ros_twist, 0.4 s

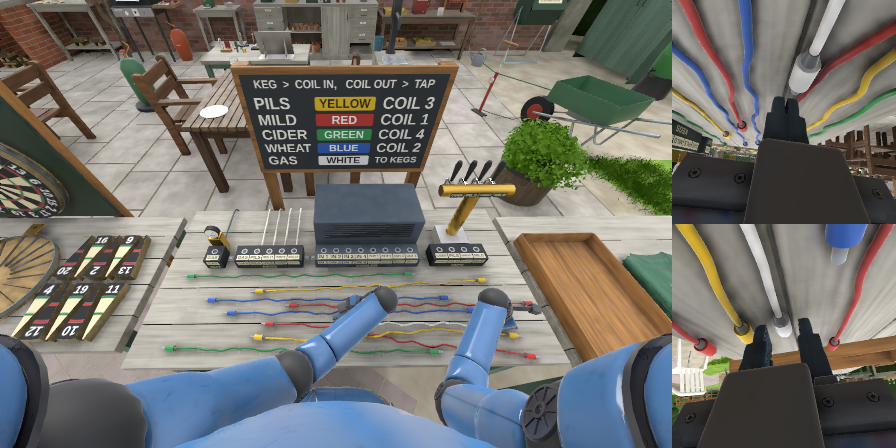R 375 -587 28, 1 -60 -80, 100 1 0, 30. L 378 -7 28, 0 60 -80, -100 0 0, 1. Base. Head 0 50. Camera 107 0 877, 64 0 -77, 0 -100 0

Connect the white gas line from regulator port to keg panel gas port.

right_twist: {linear: {x: -0.001, y: 0.000, z: -0.018}, angular: {x: 0.00, y: 0.00, z: 0.00}}
right_gripper: {position: 0.030}
left_twist: {linear: {x: 0.000, y: 0.003, z: -0.016}, angular: {x: 0.00, y: -0.02, z: 0.00}}
left_gripper: {position: 0.025}
cmd_vel: {linear: {x: 0.000, y: 0.000}, angular: {z: 0.000}}
head: {pan: 0.00, tilt: 0.00}
